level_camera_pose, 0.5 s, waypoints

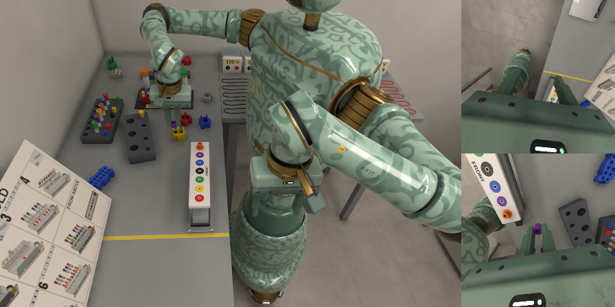R -142 609 717, 0 100 0, -100 0 -5, 15. L 110 477 326, 1 100 0, -100 1 -7, 68. Base. Camera 805, 4 72 70, 100 -5 0
R464652429500600500400500495015 L527619331501600500400501493068 B500500500

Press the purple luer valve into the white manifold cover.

R485659416500600500400500495000
